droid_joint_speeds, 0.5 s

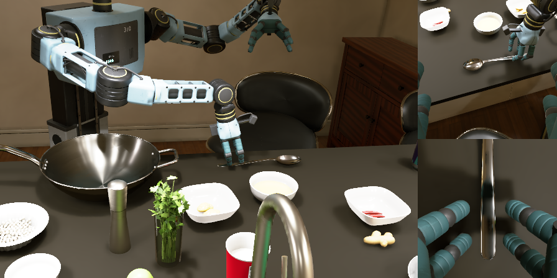R joints 77 8 -87 63 -105 71 -76, 577 26 30, 18 17 -97, 67 -75 0, 32, tips 19 -24 131, 19 24 131, -19 24 131, -19 -24 131. L joints 43 62 -6 96 -74 85 -130, 523 307 324, 45 -70 -55, -87 -49 -8, 112, tips 19 66 131, 19 -66 131, -19 -66 131, -19 66 131. Torso joints 767. Camera 1180 -1054 671, -49 76 -43, 83 56 5

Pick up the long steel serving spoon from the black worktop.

[0.05, -0.23, -0.01, -0.40, 0.13, 0.31, -0.18, 0.71, 0.000, 0.000, 0.000, 0.000, 0.000, 0.000, 0.000, 0.000, 0.000, 0.000, 0.000, 0.000, 0.00, 0.00, 0.00, 0.01, 0.00, 0.00, 0.00, 0.00, 0.000, 0.000, 0.000, 0.000, 0.000, 0.000, 0.000, 0.000, 0.000, 0.000, 0.000, 0.000, 0.000]
